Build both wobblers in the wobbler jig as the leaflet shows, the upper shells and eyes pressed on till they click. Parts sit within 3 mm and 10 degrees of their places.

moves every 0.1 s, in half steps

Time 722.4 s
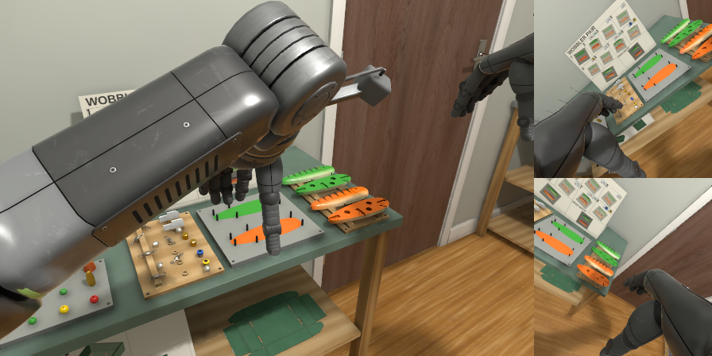C529 R587549384500600500459500591096t515488623i521606624m504606625r487607622l472604602e669532364 L495564341500600500542500409096t515512623i521394624m504394625r487393622l472396602e449543270

R501498498 L501498498
B505502498
B517506494
B531510488
B542513484
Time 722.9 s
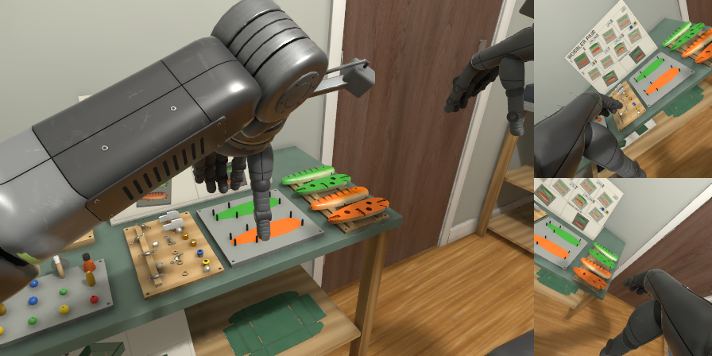C529 R584549390500600500461500592096t515488623i521606624m504606625r487607622l472604602e666532367 L491563349500600501539501408096t515512623i521394624m504394625r487393622l472396602e444543278

B545515483
B542514484
B532510487
B515505494
hold
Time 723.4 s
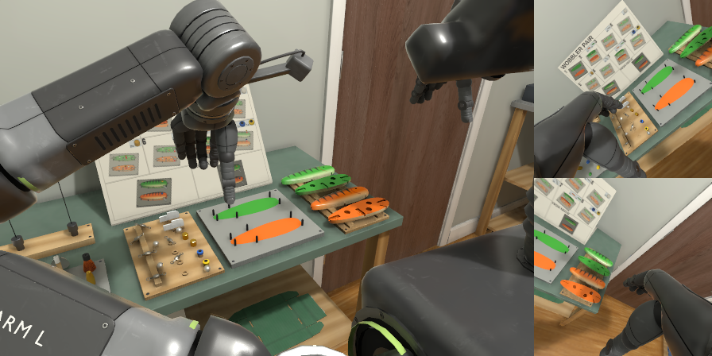C529 R576550404501600499465501594096t515488623i521606624m504606625r487607622l472604602e658532377 L482564367500600500535499406096t515512623i521394624m504394625r487393622l472396602e432543299

hold
hold
hold
hold
hold
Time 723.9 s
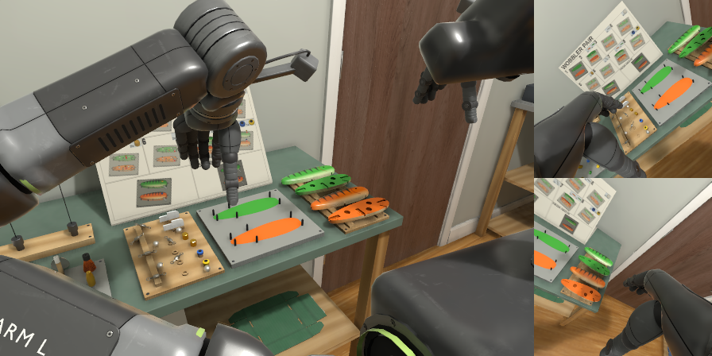C529 R577550404500600500465501594096t515488623i521606624m504606625r487607622l472604602e658532377 L483564367500600500535500407096t515512623i521394624m504394625r487393622l472396602e432543299

hold
hold
hold
hold
hold
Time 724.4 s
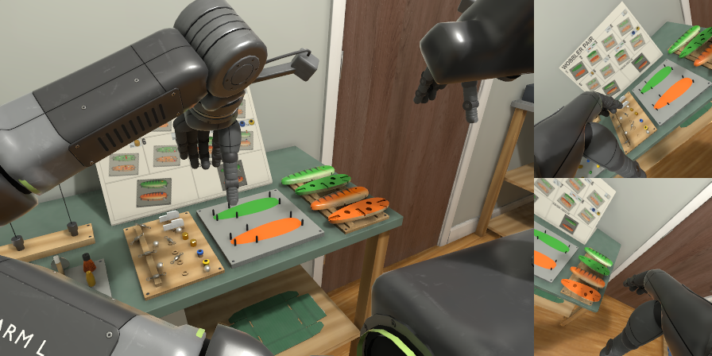C529 R577549403500600500465500594096t515488623i521606624m504606625r487607622l472604602e658532377 L483564366500600500535500407096t515512623i521394624m504394625r487393622l472396602e432543299

Rr500497501
Ri501500500m501500500r500476499l501488505
Ri502500500m502500500r501442481l505457504
Rr502439455l507437481
Ri502500500r502460450l506449455
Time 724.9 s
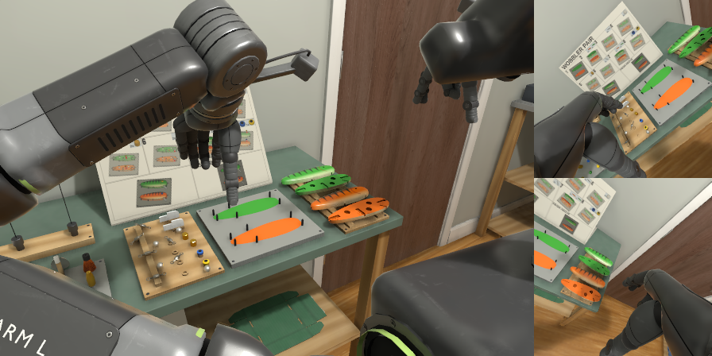C529 R577549403500600500465500594096t515488623i523605624m506606625r489544592l477549598e658532377 L483564366500600500535500407096t515512623i521394624m504394625r487393622l472396602e432543299

Rl502477457
Rr501499488l500497475
Rl500500494
Rr501501495l501500496
Li499500500m500510500r500504501
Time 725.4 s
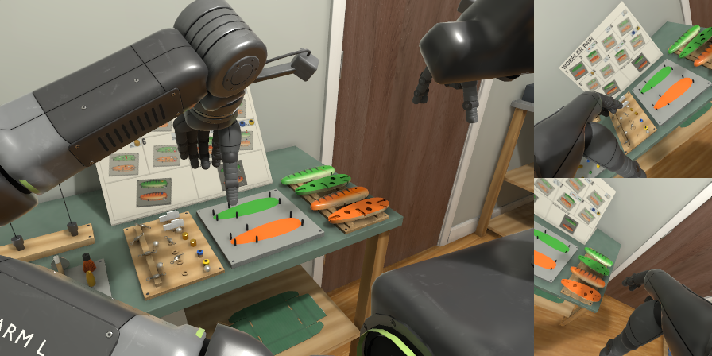C529 R577549403500600500465500594096t515488623i524605624m506606625r490540568l479538561e658532377 L483564366500600500535500407096t515512623i521394624m504394625r487393622l472396602e432543299

Rr500500498l501500498 Li497500500m500534493r500524499l501512505
Rr500500499l500500499 Li495500500m501555471r501558481l504543504
Li495500500m502550457r502560455l507563481
Rl500501500 Lm502528461r503540449l506551456
Ll503524456
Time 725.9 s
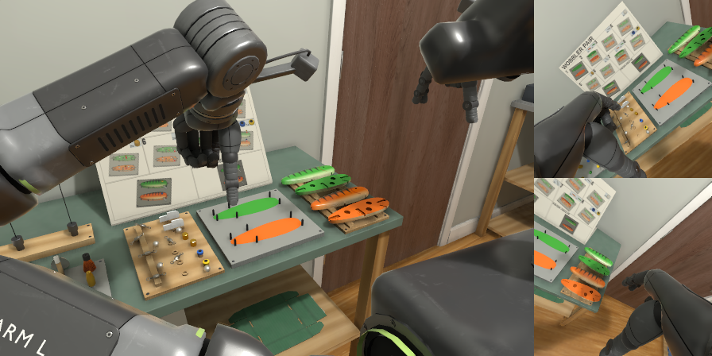C529 R577549403500600500465500594096t515488623i524605624m506606625r490540566l479539559e658532377 L483564366500600500536500407072t515512623i515395624m506455582r490460576l479462576e432543299

Lm500502492l501502474
Lm500501494l500500494
Lr500499496l500499497
Ll500500498
Lr500500498
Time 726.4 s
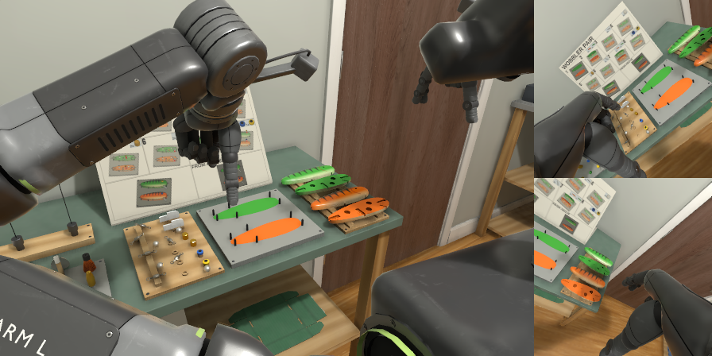C529 R577549403500600500465500594096t515488623i524605624m506606625r490540566l479539560e658532377 L483564366500600500535500407072t515512623i515395624m506457574r490460567l478461561e432543299

Lr500500499
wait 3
R500500500i500498501 L499498497i500502501
R493510510t500506501i500491501m500494500 L486500491t500494502i500512502
R483524523t500511501i500486501m500488500 L467504485t500489502i500517499
R467544542500498500500t500511501i500488500m500488500 L443510476t500489501i500514497
R458560558500496500500t500512500i500490499m500488500 L422514468t500489499i500510490
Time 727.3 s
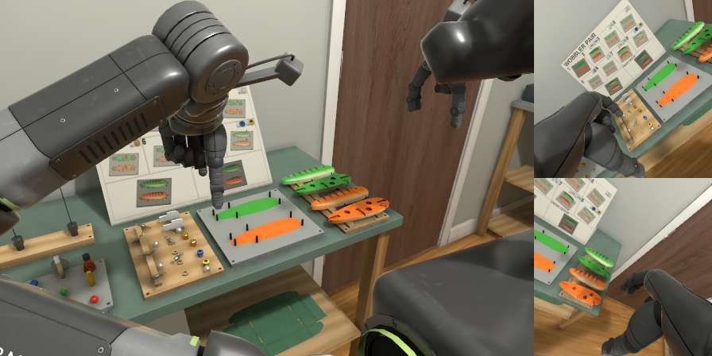C529 R574554408500600500464500593082t515497624i524592626m506596625r490540566l479539560e656534380 L477565364500600500535500406054t515503625i515411624m506457574r490460566l479461560e430547293

R451570568500494500500t500513500i500489500m500488500 L409514462t500492496i501510484
R450572569t500512500i500495500m500488500 L404514460t500491491i501511486
R452572570502496501500t500506500i500495500m501495500e465524532 L402516459t500488483i501510492
R451574572502494501500t500501500i500499500m501500500e462522531 L404520460t500490485i501510498
R450574574t500509500i500493500m500496500r500500499l500500499 L413526464t501488490i502512500
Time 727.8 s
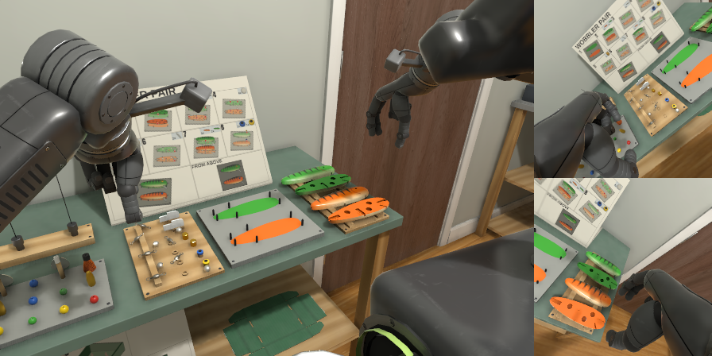C529 R562571425501600499461501592058t515511624i524583625m506583625r490540566l479539560e647540389 L454569355500600500535500406032t516488613i516426608m506457574r490460566l479461560e427559270

R451574572501496503500t500501500i500499500m500498500r499500500l500499500 L426534470t501489497i501505500
R451574572501496503500t500507500i500496500m500496500r500500499l500500499 L452536480t501489499i500505500
R452574575502494501500t500497500i500502500m500500499r500500501l500500501 L476530489t501491500
R451574572502494501500t500498500m500501500 L494516495t501494500i500503500
R455574569502496501500m500501500 L501504498t500500499i501507498m500500499r500500499l500500499
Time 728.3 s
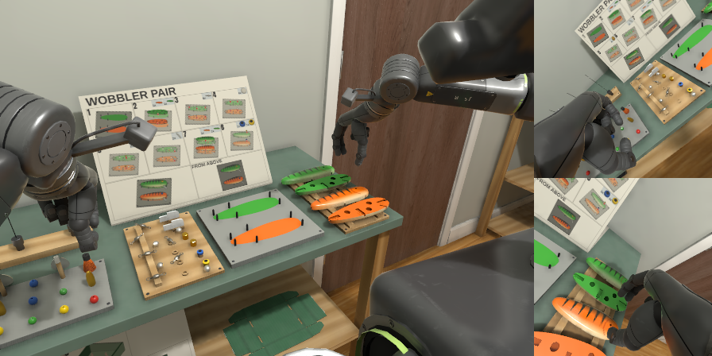C529 R548591444501600499456502590051t515515624i524580625m506581625r490540566l479539559e632549397 L440578350500600500535500406012t517472607i517435608m506457574r490460566l479461560e429565259

R457576564502496501500 Lt500503500i500501500m500499500r500500501l501500500
R464574554503496503500r500500499 L503496499500502500500t500499500
R477560536 Lt501492497i501506497m500500499r500500499l500500499
R492544518502498501500 L503496497500500500500t500499500i500499500m500500501r499500500l500499500
R499522506 Lt500499500
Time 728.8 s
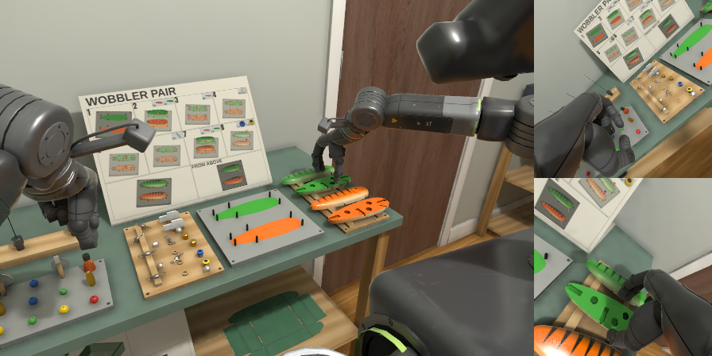C529 R539611458501600499453501588054t515512624i524581625m506582625r490540566l479539560e622559401 L440578349500600500535500406004t518468605i518441606m506457573r490460565l479461559e429565259

Lt500502502r500500501l500500501
R501498498
hold
hold
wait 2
R504494500 L504496500
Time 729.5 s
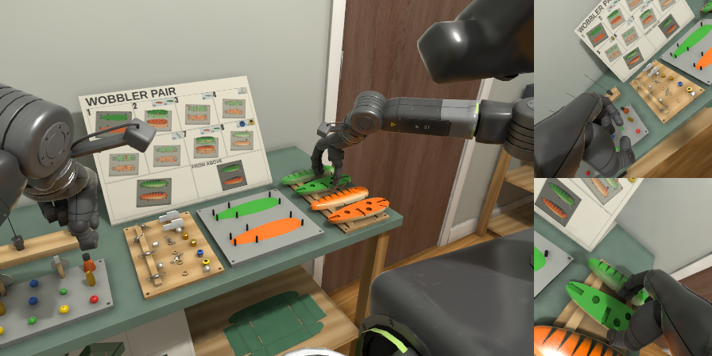C529 R539612458501600500453501588054t515512624i524581625m506582625r490540566l479539560e621559401 L440578349500600500535500406008t518470607i518437608m506456575r490460566l479461560e429565259

hold
hold
L503496497
hold
hold
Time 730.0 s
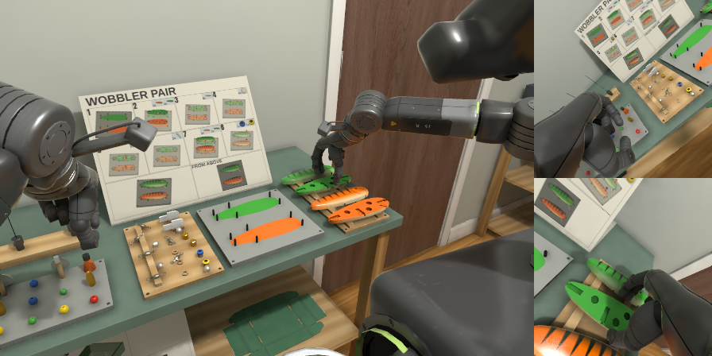C529 R539612458501600500453501588054t515512624i524581625m506582625r490540566l479539560e622559401 L440578349500600500535500406008t518470607i518437608m506456575r490460566l479461560e429565259

R503510497
R503522499
R503526499
R501518498
R501508498
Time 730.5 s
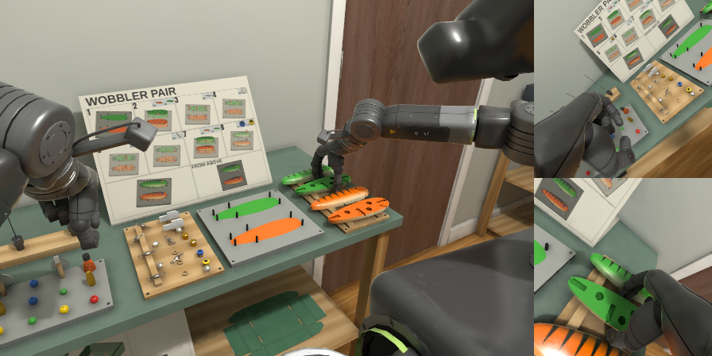C529 R539617458501600500453501588054t515512624i524581625m506582625r490540566l479539560e622562402 L440578349500600500535500406008t518470607i518437608m506456575r490460566l479461560e429565259

hold
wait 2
Rt500505500i500495500m500495500
hold
Rt500505500i500495500m500495500
Rt500501500i500499500m500499500
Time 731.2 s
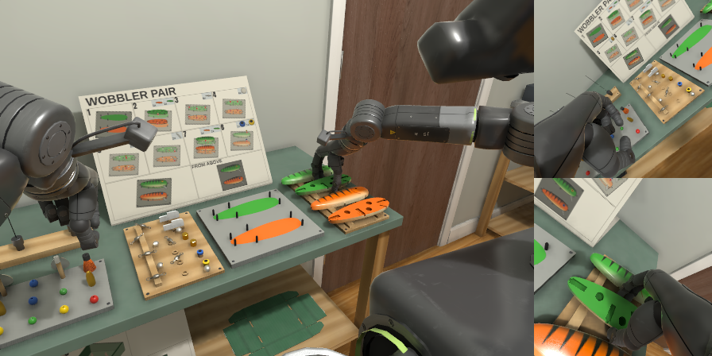C529 R539617458501600500453501588049t515514625i524577625m506578625r490540566l479539560e621562402 L440578349500600500535500406008t518470607i518437608m506456575r490460566l479461560e429565259

Rt500507499i500498499m500498499r500500499l500500499
Rt501513498i499495499m500495498r500500497l501500497
Rt501516497i499493499m500493498
Rt501514498r500500497
Rt501514498i499492499m500492499r500500497l501500497
hold
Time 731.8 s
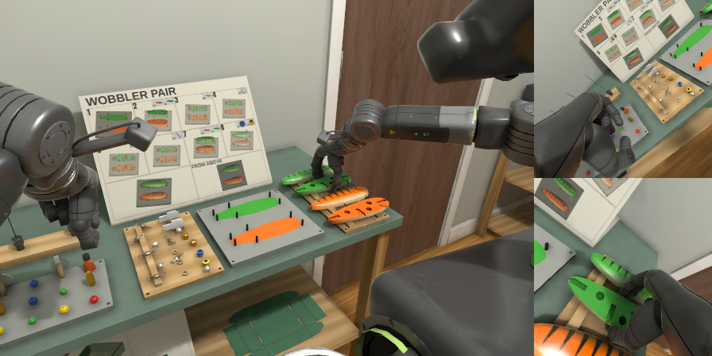C529 R539617458501600500453501588046t515517624i523577625m507578625r490540562l479539556e621562402 L440578349500600500535500406008t518470607i518437608m506456575r490460566l479461560e429565259

Rr500500497
Rr500500497l500500498
hold
R503496499i500492499r500501497l500500498
R503484499e498488499
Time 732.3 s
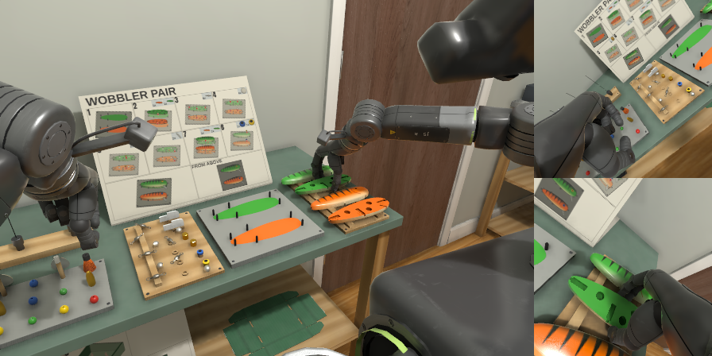C529 R539617458501600500453501588046t515516624i524577625m507578625r491540558l479539553e621562402 L440578349500600500535500406008t518470607i518437608m506456575r490460566l479461560e429565259

R499470497e496480498
R478458485t500514498r499501499l500501499
R455456474
R427464462
R411482454r500502499l500501499
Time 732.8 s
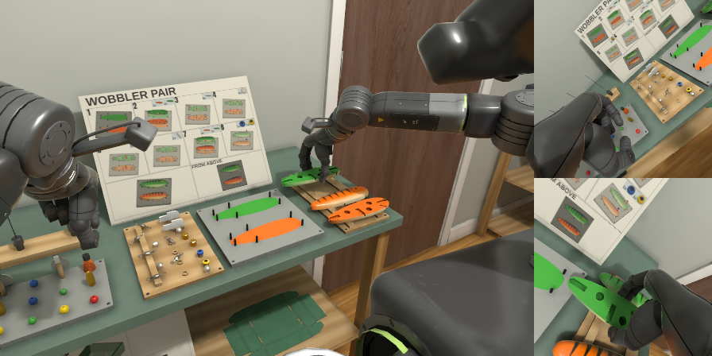C529 R527608452501600500453501588046t515516624i524577625m507578625r490541557l479540552e615556401 L440578349500600500535500406008t518470607i518437608m506456575r490460566l479461560e429565259

R402494450
R402496450
R405498449
R403500448
R408504451
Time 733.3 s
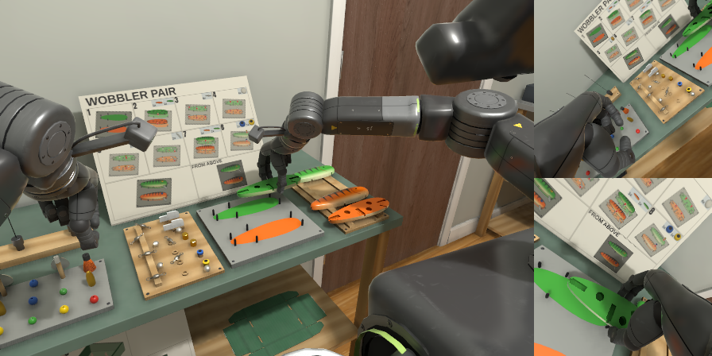C529 R501608440501600500453501588046t515516624i524577625m507578625r490543556l478541551e592556399 L440578349500600500535500406008t518470607i518437608m506456575r490460566l479461560e429565259

R417508455
R442516469
R471520482
R492514494501500503500t502515498l500501500
hold
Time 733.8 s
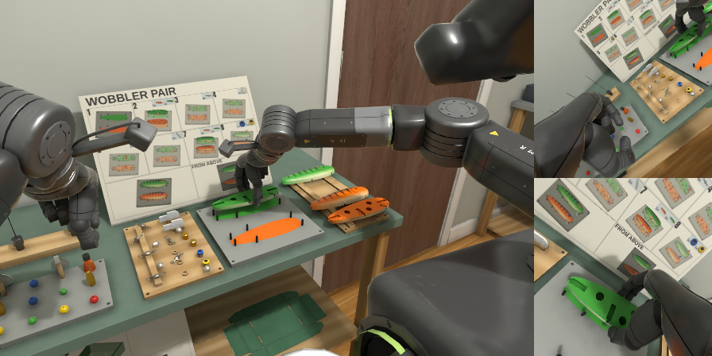C529 R490612434500600500453500588046t515516624i524577625m507578625r490543556l478542551e580558395 L440578349500600500535500406008t518470607i518437608m506456575r490460566l479461560e429565260

R503498499
hold
hold
R503506499501500498500
R503512499
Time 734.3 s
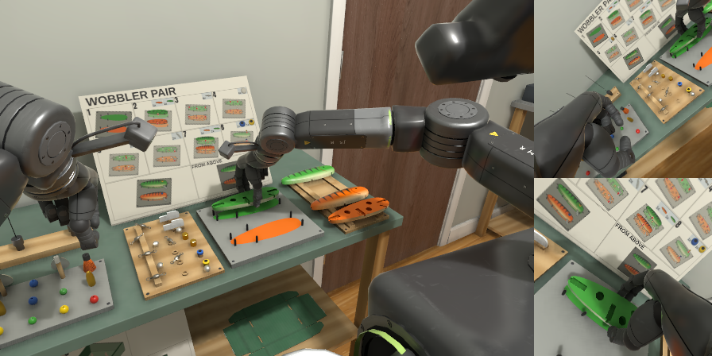C529 R490613434501600500453500588046t516516624i524577625m507578625r490543556l478542551e580558395 L440578349500600500535500406008t518470607i518437608m506456575r490460566l479461560e429565260

R503516499501500498500
R503516499
R503514499
R503510499
R503504499
